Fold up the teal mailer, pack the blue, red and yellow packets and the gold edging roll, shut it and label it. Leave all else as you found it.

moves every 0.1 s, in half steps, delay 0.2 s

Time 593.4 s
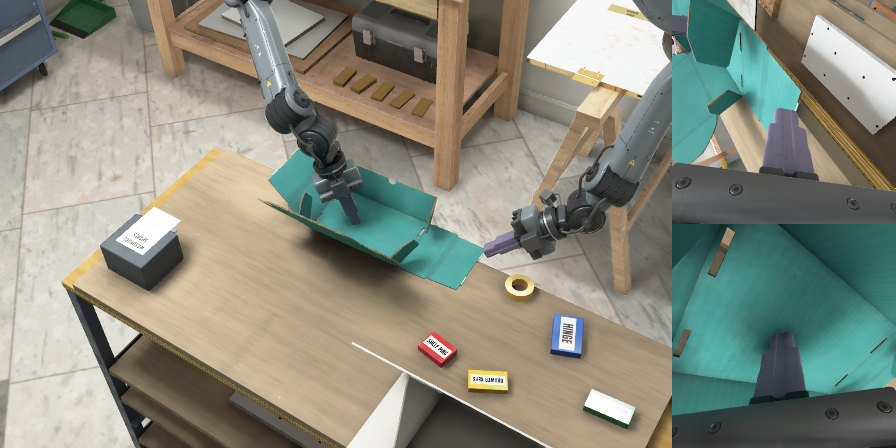C546 R495840578532593479594473522000e444738652 L562837548416555506550580468000e645725564

L490550510
L478542515500500500500
L465522516
L462504519
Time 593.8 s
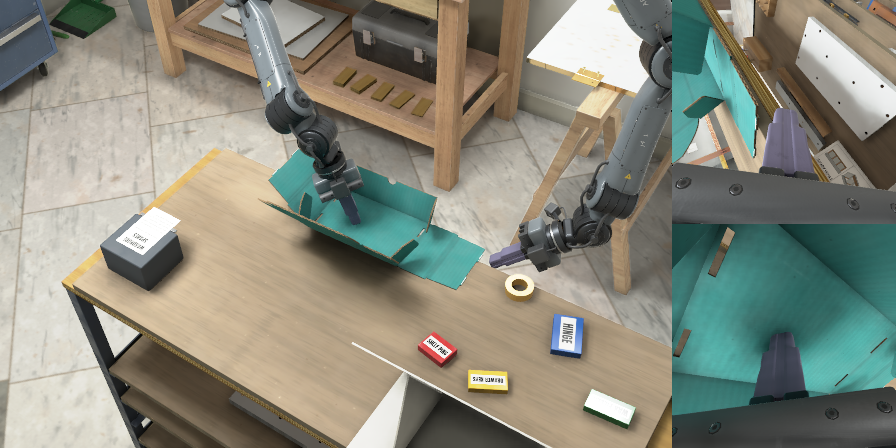C546 R495840578532593479594473522000e444738652 L564847550415552505548582469000e637733567

L477498513
hold
hold
hold
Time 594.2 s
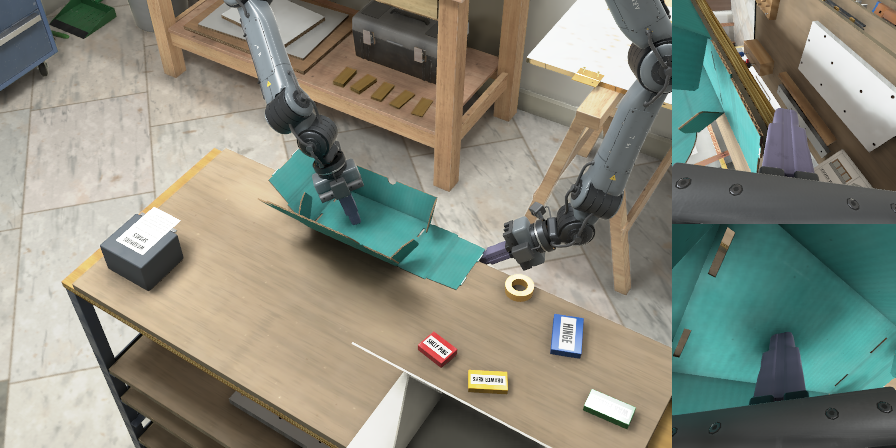C546 R495840578532593479594473522000e444738652 L557849554415552505548582469000e633736568

L499478498
L496454501e540470492
L492442503502502499500
L486438507503504498518
L477440509504508495500
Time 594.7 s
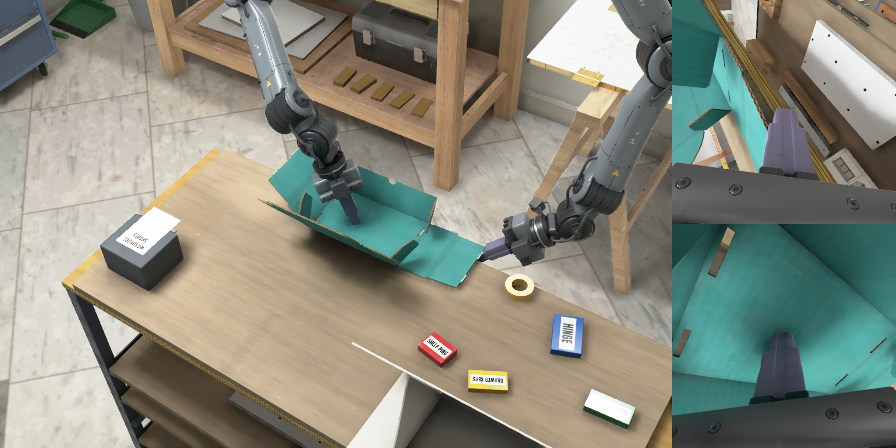C546 R495840578532593479594473522000e444738652 L557844554415552505548582469000e638733568

L470444506505514494538
L461450500507520486500
L454456497507524478540
L444462497508526476540
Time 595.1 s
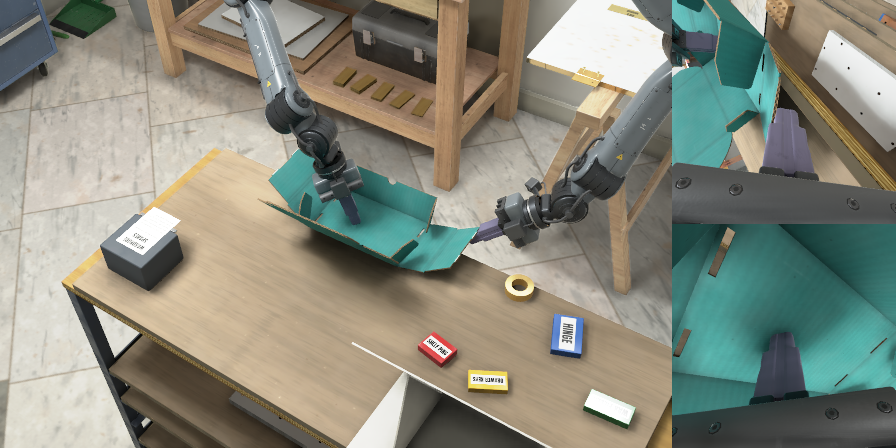C546 R495840578532593479594473522000e444738652 L552831556418555512549581468000e645725563

L444470499508524473530
L444476499506520474500
L446484505505518479500
L453490510504512485500
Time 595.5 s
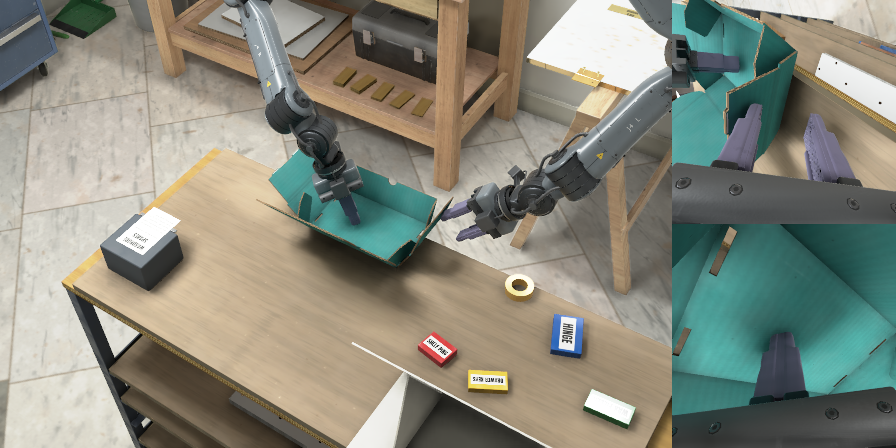C546 R495840577532593479594473522000e444738652 L542823555433568529557573463051e641723552

L464496508
L498506494
L536516475504500502492
L566530458503500505500
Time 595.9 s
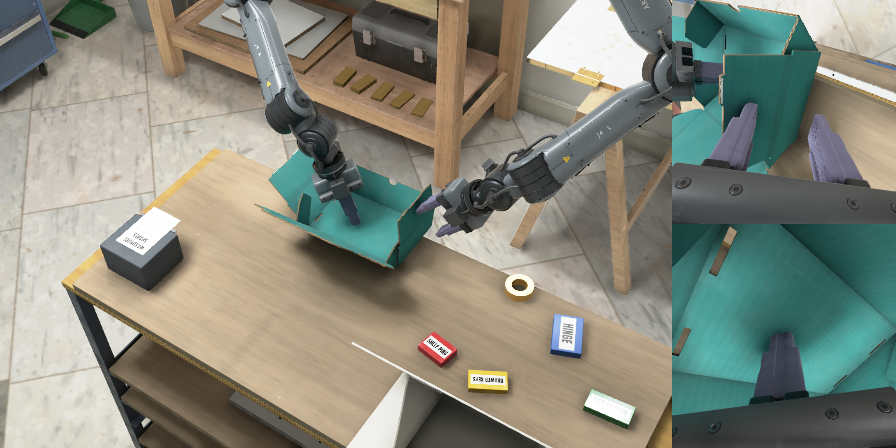C546 R495840577532593479594473522000e444738652 L532820557444574536562567459052e632727547

R501512502498500501540 L572542453504500507500
R499494506499488506540e487490495 L564544459503500505500
R494470509497476509540 L547538470502500503500
R487448509496470512540 L523522484
